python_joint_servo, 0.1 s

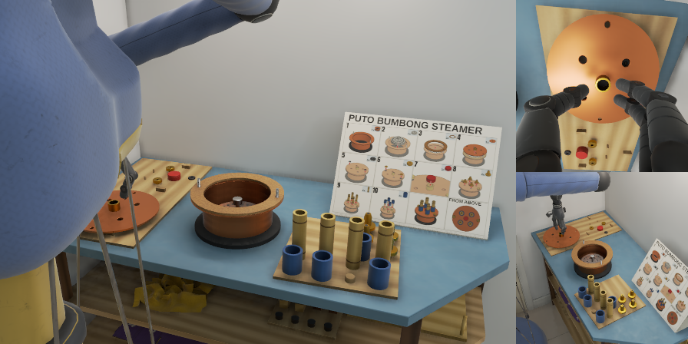R joints 78 12 -112 101 -69 -16 98, 603 73 84, 0 0 -100, 19 98 0, 44, tips 0 -34 176, 15 32 179, -15 32 178. Torso joints 907. Base. Camera -616 -450 696, 91 9 -40, 10 -100 0
arm.servo_j([1.361, 0.214, -1.947, 1.754, -1.196, -0.285, 1.719])
arm.gripper.move(0.044)
arm.move_thumb(0.000, -0.034, 0.176)
arm.move_index(0.015, 0.032, 0.179)
arm.move_middle(-0.015, 0.032, 0.178)
torso.move(0.907)
base.move(0.000, 0.000, 0.000)

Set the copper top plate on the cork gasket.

arm.servo_j([1.355, 0.209, -1.963, 1.742, -1.177, -0.289, 1.711])
arm.move_middle(-0.015, 0.033, 0.179)
